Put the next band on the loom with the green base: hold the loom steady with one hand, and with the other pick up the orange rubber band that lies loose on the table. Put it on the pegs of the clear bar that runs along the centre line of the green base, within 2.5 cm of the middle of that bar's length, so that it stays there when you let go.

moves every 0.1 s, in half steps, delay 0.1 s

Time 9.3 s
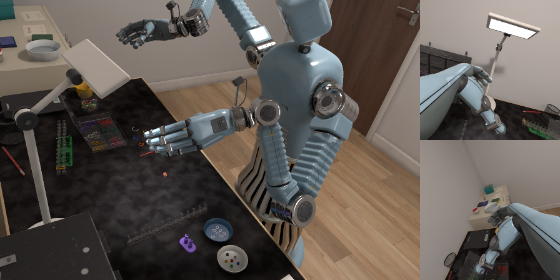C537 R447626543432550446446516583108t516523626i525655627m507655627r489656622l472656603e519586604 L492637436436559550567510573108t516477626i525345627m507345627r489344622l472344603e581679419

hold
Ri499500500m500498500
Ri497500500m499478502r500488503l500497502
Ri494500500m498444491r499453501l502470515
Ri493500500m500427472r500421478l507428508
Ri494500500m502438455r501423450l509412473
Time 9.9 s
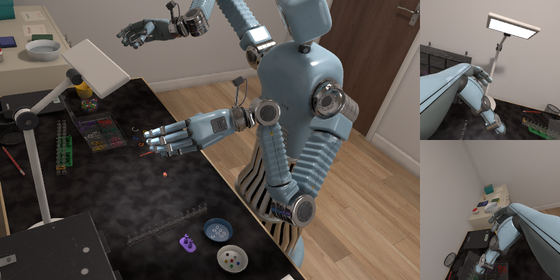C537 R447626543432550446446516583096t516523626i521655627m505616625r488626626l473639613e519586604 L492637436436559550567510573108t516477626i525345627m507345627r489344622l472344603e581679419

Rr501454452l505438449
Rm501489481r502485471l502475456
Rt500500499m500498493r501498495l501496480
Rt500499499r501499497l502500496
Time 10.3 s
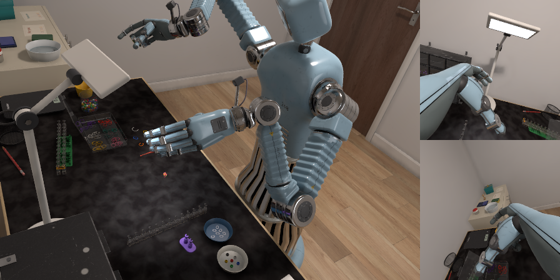C537 R447626543432550446446516583073t516523627i516655627m507569583r490563575l479560569e519586604 L492637436436559550567510573108t516477626i525345627m507345627r489344622l472344603e581679419

Rt500500499l502500497
R503510499498500496500t500497499l501500497
R506530494488498488500r500500498
R512556488478498478500l501500498
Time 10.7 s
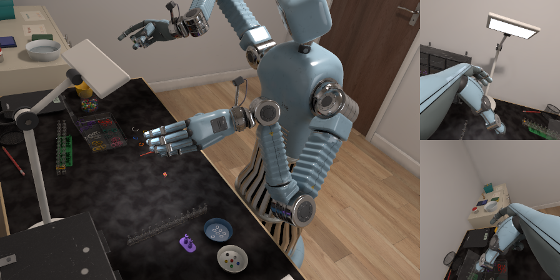C537 R447629542434550444446521582070t516525627i516655627m507569581r491563572l479560565e518587605 L492637436436559550567510573108t516477626i525345627m507345627r489344622l472344603e581679419

R523580481471498467500l501500498
R538600471460500458500
R554612460447502448500l501500498
R572612445437506437500
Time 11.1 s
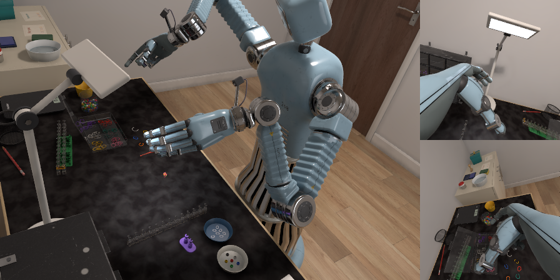C537 R456650535449548429459559569071t516525627i516655627m507569581r491563572l479560564e517594608 L492637436436559550567510573108t516477626i525345627m507345627r489344622l472344603e581679419

R590604430428512430500
R603584416417522424500
R607554405410532417500e503572534
R600520401407540410500e504580533
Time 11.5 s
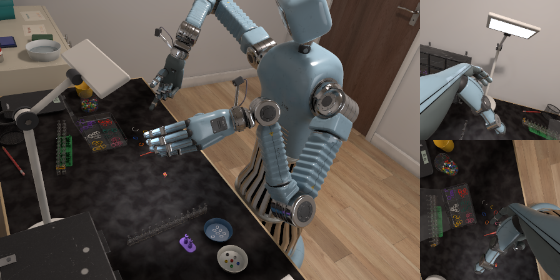C537 R474667520457529414504595530071t516525627i516655627m507569581r491563572l479560563e517601612 L492637436436559550567510573108t516477626i525345627m507345627r489344622l472344603e581679419

R578486402405550405500e508582530
R547460416407560399500e513582526
R510446436410568396500e516586524
R474444461417574396500e520588521
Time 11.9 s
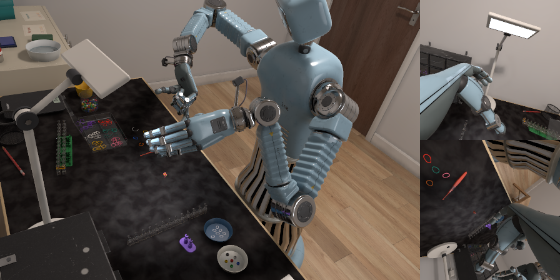C537 R487662500434509426562562452071t516525627i516655627m507569581r491563572l479560563e519617618 L492637436436559550567510573108t516477626i525345627m507345627r489344622l472344603e581679419

R446460489423576394500e525590517
R426488512430576394500
R418520533441576396500
R426548547451572402500
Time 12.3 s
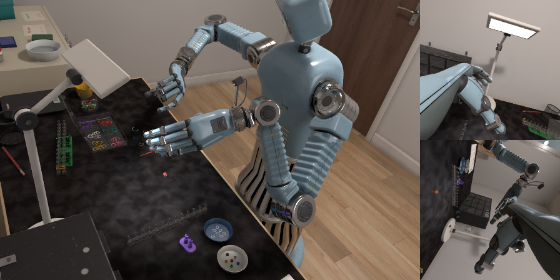C537 R473657501418540460533477408071t516525627i516655627m507569581r491563572l479560563e523634622 L492637436436559550567510573108t516477626i525345627m507345627r489344622l472344603e581679419

R441572553460566407500e532566505
R459588555467560414500
R480594551476554423500
R496590542483544434500
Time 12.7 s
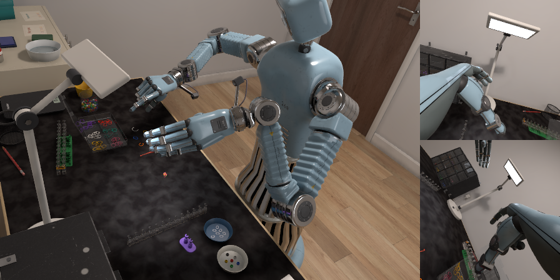C537 R463676513446581477463453420071t516525627i516655627m507569581r491563572l479560563e529647623 L492637436436559550567510573108t516477626i525345627m507345627r489344622l472344603e582679419

R506576534488534446500e520534498
R511558525493526461500e515528497
R510538515496518475500e508516498
R506518506498508487500
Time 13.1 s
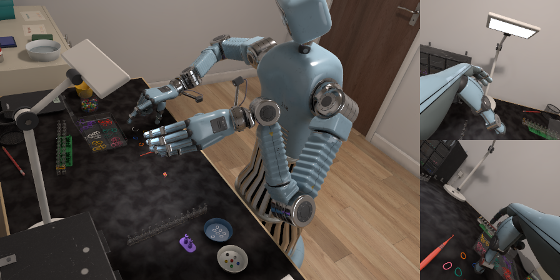C537 R465692520473594479430466437071t516525627i516655627m507569581r491563572l479560563e534654623 L492637436436559550567510573108t516477626i525345627m507345627r489344622l472344603e581679419

hold
hold
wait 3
Lt515491502i500493497m500497500
Lt545464497i501479491m500484498r499492498l499498499
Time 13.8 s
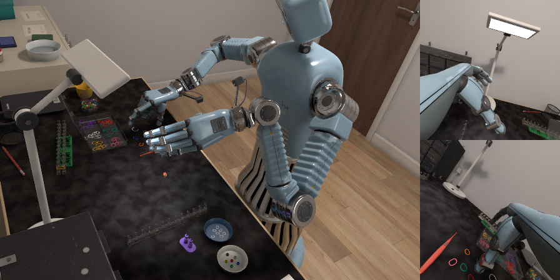C537 R466693520476595479428468439071t516525627i516655627m507569581r491563572l479560563e534655623 L492637436436559550567510573108t516477626i525345627m507345627r489344622l472344603e581679419

Lt562433476i503463475m499458487r497476491l495496496
Lt546412449i504463468m498453479r494463480l489488487
Lt502414437i502477476m498462475r493463474l486482477
Lt478443454i501490487m499480481r495477479l488484478
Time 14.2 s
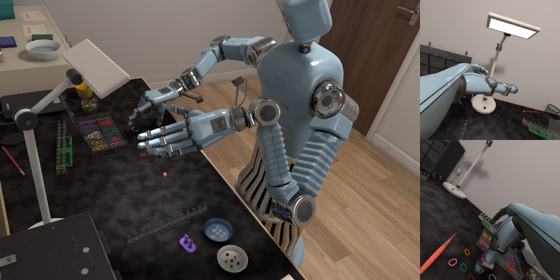C537 R466693520476595479428468438071t516525627i516655627m507569581r491563572l479560563e534655623 L492637436436559550567510573093t581417607i528310605m506306617r486321614l468342601e581679419

Lt476473479i501494491m500490488r497489486l493491487
Lt488492495i501495493m500493490r499494491l497497494
Rt500502500i500495500 L499500502i500498497l499499498
R502500501t499507502i500488500 L487512506494506499500i500499498l499499497
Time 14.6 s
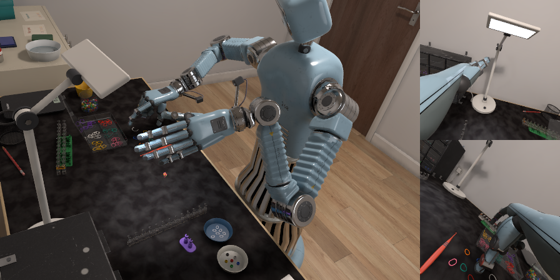C537 R466693520476595479428468438071t516525627i516655627m507569581r491563572l479560563e534655623 L492637436436559550567510573053t561361561i529297589m505285596r480296591l457327582e581679419

R502500501500502500500t499510501i500488500 L471526513487512495500m500499498l499498495
Rt500510500i500488500 L458536520482516494500
Rt500513499i500488500 L452542523481520493500t499500500
Rt500509500i500488500 L451546524479520492500
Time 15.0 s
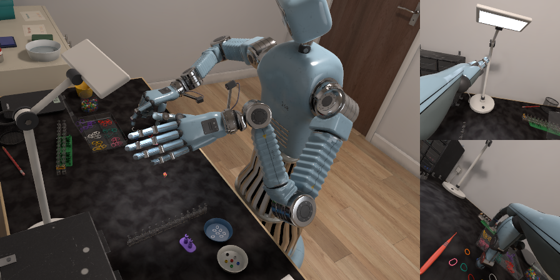C537 R466693520476595480427468439055t516534628i516642627m507569581r491563572l479560563e535655623 L486642438442565549573514567054t560360561i529296587m505282592r480294588l456325577e582679419

Ri500488500 L451544524479520492500t498499500
Ri500488500 L450544526479520492500
Rt500504498i500488500 L450546526480520495500
Rt500504499i500488500 L453546525480520495500i500500501
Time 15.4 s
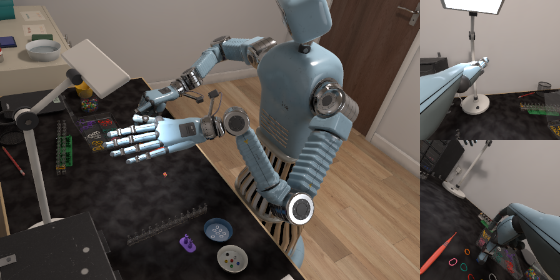C537 R466693521476595480427468439038t516542628i516625627m507570581r491563572l479560563e534655622 L474654444456577546585519550054t558360561i529296587m505282591r480294588l455325576e579677419

Rt500511500i500495500 L453544525479520492500
Rt500512500i500495500 L452544527479520492500i500499500
Rt500512500i500497500m500499500 L452546527480520495500
Rt500512499 L453548528480520495500i500499499
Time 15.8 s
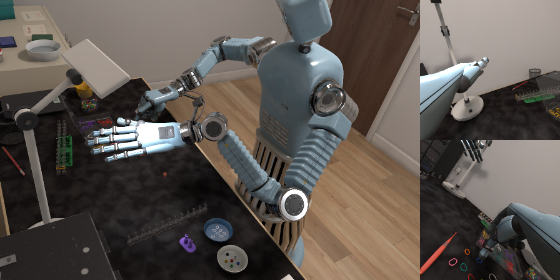C537 R466693521475595480427468439026t516551628i516617627m507570581r491563572l479560563e534655622 L466663449466585540591520535054t558360561i529296587m505282591r480294588l455325576e575675419

Rt499504500i500499500 L453546528479518492500i500502503
Rt499501500i500496500m500498498r500500498l501500498 L453546528479518492500i500503505
Rt499503499i500499500m500499500r499500500l501500500 L452548530478520494500i500500499
Rr500500501 L453548528478520494500i500498495
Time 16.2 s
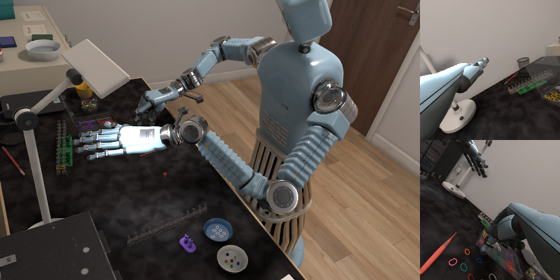C537 R466693521475595480427468439017t517558628i516612627m507570581r491563571l480560562e534655622 L454676455478593529597519515052t558360561i529299594m505282591r480294588l455325576e565670422

Rr500500501 L455548529481520493500
Rt499500500 L458550531481520493500
Rt499501500i500498500m501499498r500500498l500501498 L458550531478520494500
Rt499503500i500501500m500499500r499500500l500501500 L460550532478520494500
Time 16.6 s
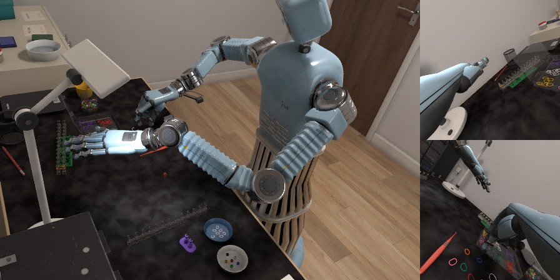C537 R466693521476595480427468439012t517562627i516613627m507570581r491563572l480560563e534655622 L446686460486597518599515499052t558359561i529299593m505282591r480294588l455325576e559666425

Ri500501500 L462550533480520495500
Ri500501500r500500501l501500501 L468546530482516494500
L477536524486512496500
L487520513491508499500
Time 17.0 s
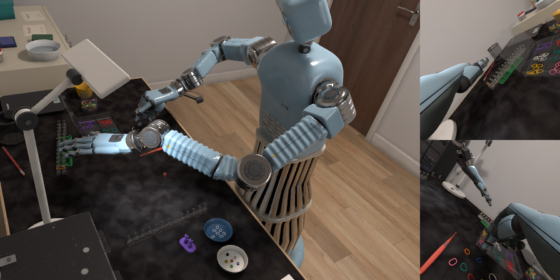C537 R466693521476595480427468439011t517564627i516613627m506570581r490563572l479561563e535655623 L438698467493600504598507482052t558359561i529299593m505282591r480294588l455325576e548661434

hold
hold
hold
Rt505502500i504503500
Rt506511500
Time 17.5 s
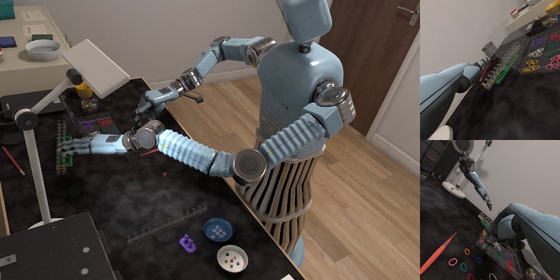C537 R466693521476595480427468439011t517564627i516613627m506570581r491563572l479561563e534655622 L437699468493600501598507479052t558359561i529299593m505282591r480294588l455325576e548661435

Rt506516499i504503500
Rt503515498i504501500
Rt502515496i504500500
Rt502514495i504500500
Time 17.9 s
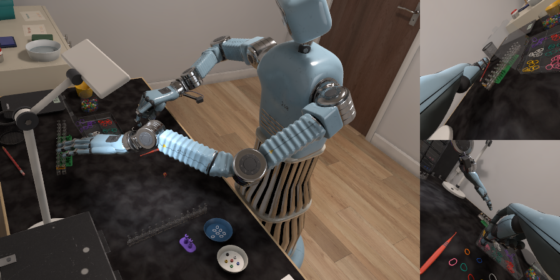C537 R466693521476595480427468439000t523578627i521616627m507569581r491563572l479561563e534655623 L437699468493600501598507480052t558359561i529299593m505282591r480294588l455325576e548661435

hold
hold
Rt500502499
Rt500502499
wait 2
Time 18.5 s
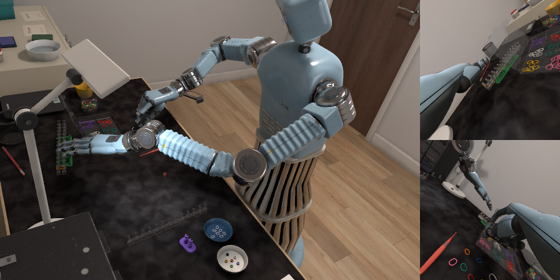C537 R466693521476595480427468439000t525593621i525616627m507569581r491563572l479561563e534655623 L437699468493600501598507480052t558359561i529299593m505282591r480294588l455325576e548661435

R501518498 L493522519
R498536496 L484542535
R495548497 L484550535
R497550498500498500500 L490544522500498500500
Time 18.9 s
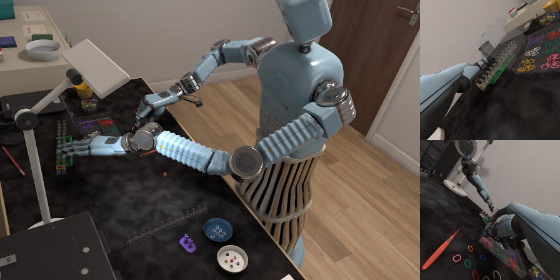C537 R465700520476595480427468439000t525593621i525616627m507569581r491563572l479561563e536661621 L434707473493600501598507479052t558359561i528299593m505282591r480294588l455325576e545663441

R498544496 L497534510
R498534496 L498524503500500500500
R499518497 L500518500
L500514500
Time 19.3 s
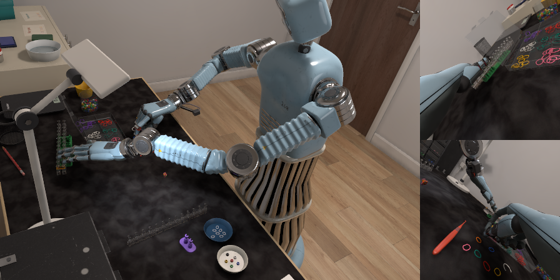C537 R465707519476595479428468438000t525593621i525616627m507569581r491563572l479561563e538666619 L433713474494600502598507480052t558359561i528299593m505282591r480294588l455325576e545664444

R502500501 L500508500
hold
hold
hold
L502504501
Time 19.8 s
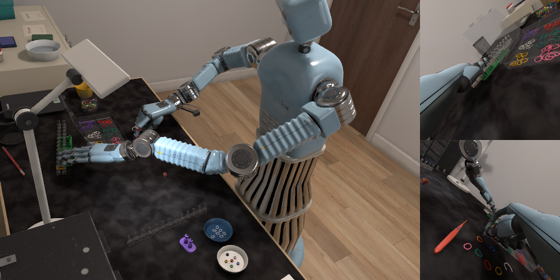C537 R465707519476595479428468438000t525593621i525616627m507569581r491563572l479561563e538666619 L433714475493600502598507480052t558359561i528299593m505282591r480294588l455325576e545665445

L502506501
L500508500
L501506498
hold
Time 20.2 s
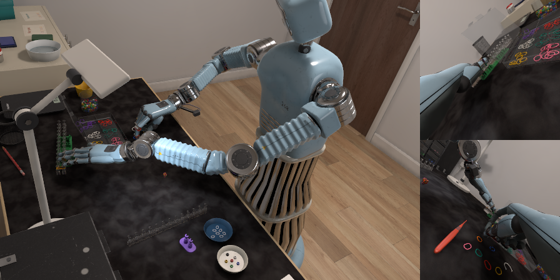C537 R465707520476595479428468438000t525593621i525616627m507569581r491563572l479561563e538666619 L433715475493600502598507480053t558359561i528299593m504282591r481293586l455325576e545665445

L501504498
Lm500501501r499501502
Lm500501502
Lr499502503
L504502493
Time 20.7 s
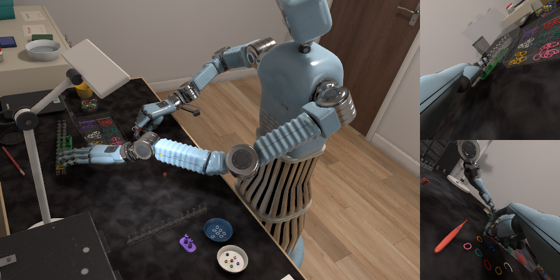C537 R465707520476595479428468438000t525593621i525616627m507569581r491563572l479561563e538666619 L433715475492600501598508480053t558359561i528299593m504282591r481293586l455325576e545665445

L506504485r499502503
L511504474m500501502r499502503
L515502462e512498468
L520502449m500501503e520498458
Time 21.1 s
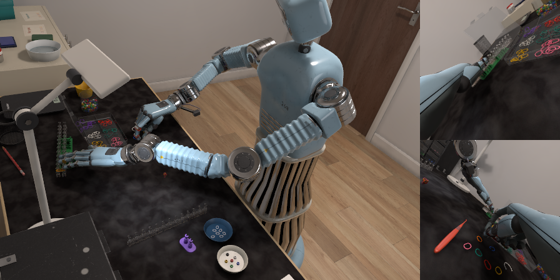C537 R465707520476595479428468438000t525593621i525616627m507569581r491563572l479561563e538666619 L435715471492600501598508480053t558359561i528299593m505282591r481294587l455325576e547666443

L526502441r499502503
L529504436r499502503
L528504433m500503505r499502503
L526504432m500504507r499502504
